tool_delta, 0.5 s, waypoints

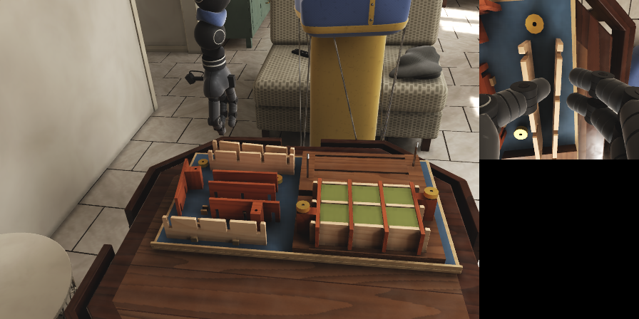R -94 601 1054, 2 100 5, 31 -6 95, 19, tips 0 -21 176, 15 20 178, -15 20 178. Camera 1493, -5 57 82, 100 8 0

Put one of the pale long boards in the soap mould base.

R504501551499501499499t500500500i500500500m500500500
